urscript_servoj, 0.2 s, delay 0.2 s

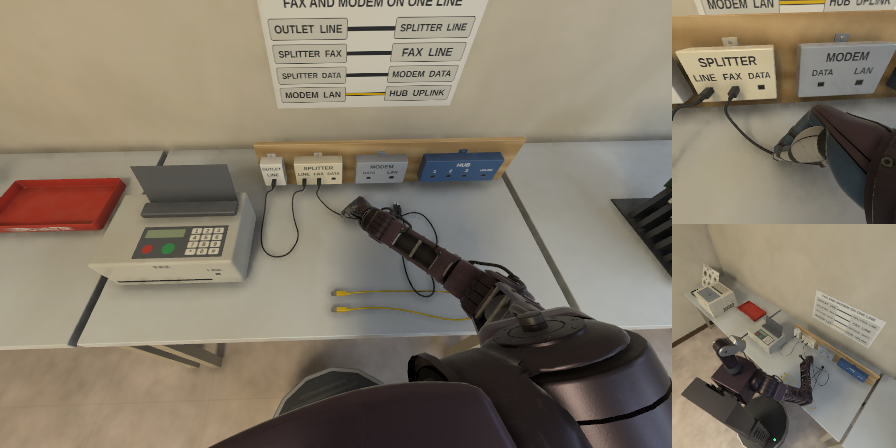R joints 18 35 -37 82 6 -33 98, 567 -203 16, 42 51 -75, 77 -63 0, 0, tips 11 35 106, 15 41 105, 5 37 57, -8 34 51, -18 33 47. Torso joints 685. Base. Head -19 55. Camera 119 -25 655, 54 -18 -82, -32 -95 0
servoj([0.3192, 0.6070, -0.6376, 1.4254, 0.1040, -0.5782, 1.7137])
rq_move(255)
set_thumb([0.011, 0.035, 0.106])
set_index([0.015, 0.041, 0.105])
set_middle([0.005, 0.037, 0.057])
set_ring([-0.008, 0.034, 0.051])
set_little([-0.018, 0.033, 0.047])
set_torso([0.685])
set_base([0.000, 0.000, 0.0000])
set_head([-0.3268, 0.9637])

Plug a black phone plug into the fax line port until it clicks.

servoj([0.3977, 0.7353, -0.6825, 1.5187, 0.3022, -0.6101, 1.6238])
set_thumb([0.013, 0.044, 0.102])
set_index([0.015, 0.035, 0.102])
set_middle([0.005, 0.037, 0.054])
set_ring([-0.008, 0.034, 0.048])
set_little([-0.017, 0.033, 0.044])
set_base([0.000, 0.000, 0.0001])
